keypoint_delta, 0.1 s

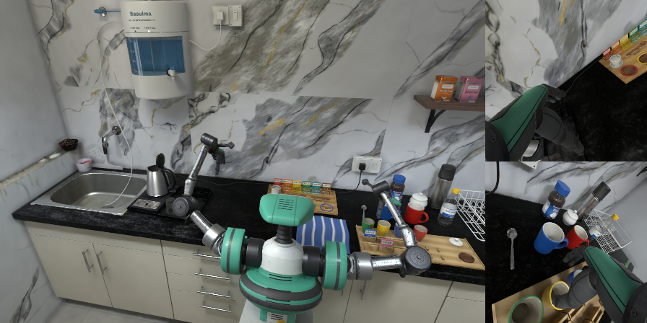R 714 895 1189, 2 100 1, 88 -2 47, 72, tips 15 3 124, 24 90 125, 6 90 125, -10 40 66, -21 39 59. L -123 702 1338, 0 100 0, -20 0 -98, 96, tips 15 12 123, 21 -106 124, 4 -106 125, -13 -107 122, -28 -104 102. Base. Camera 1010, 0 45 89, 100 1 0

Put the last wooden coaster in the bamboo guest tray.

R549501468505501501497500496i500500500m500499500r500500500l500500500 L500500500 B500500500
